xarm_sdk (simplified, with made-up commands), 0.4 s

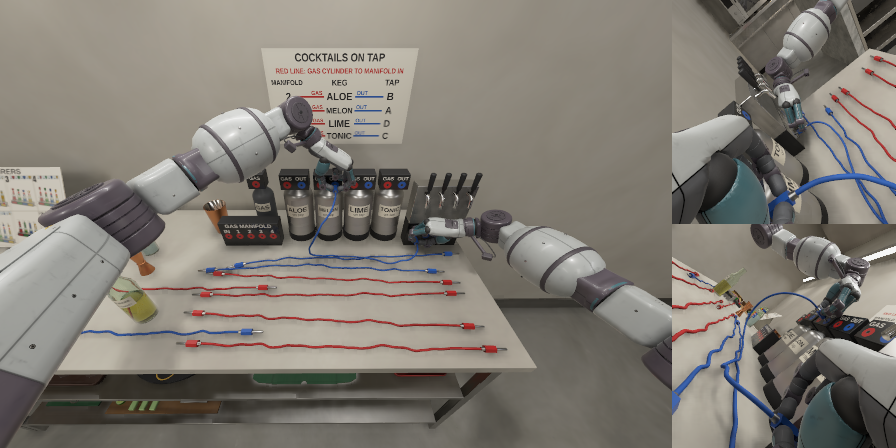R 815 -291 49, 37 50 -78, 3 84 55, 2, tips 27 41 134, 30 70 137, 9 56 79. L 841 -2 244, 10 0 -99, 0 100 0, 1, tips 26 -41 134, 27 -70 136, 9 -56 80. Base. Head 0 38. Camera 197 0 608, 79 0 -62, 0 -100 0
right.set_servo_cartesian([814.7, -291.2, 49.1, 145.1, 17.0, 166.5])
right.set_gripper_position(12)
right.move_thumb(26.9, 41.0, 133.9)
right.move_index(29.7, 70.1, 136.7)
right.move_middle(8.5, 56.2, 78.6)
left.set_servo_cartesian([840.8, -1.7, 243.8, 179.8, 5.8, -179.8])
left.set_gripper_position(10)
left.move_thumb(25.8, -41.1, 133.8)
left.move_index(27.0, -70.2, 136.0)
left.move_middle(8.7, -55.7, 79.7)
base.move(0.0, 0.0, 0.0)
head.move(-0.1, 37.9)

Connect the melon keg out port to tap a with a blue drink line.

right.set_servo_cartesian([826.6, -292.9, 52.6, 139.9, 31.4, 155.5])
right.set_gripper_position(2)
right.move_thumb(27.1, 60.6, 123.2)
right.move_index(30.3, 52.2, 125.4)
right.move_middle(8.5, 56.3, 78.6)
left.set_servo_cartesian([853.1, -1.1, 248.2, 179.6, 24.5, -179.9])
left.set_gripper_position(1)
left.move_thumb(27.4, -60.5, 122.7)
left.move_index(30.8, -53.2, 125.0)
left.move_middle(8.7, -55.8, 80.4)
base.move(-0.4, 0.0, 0.0)
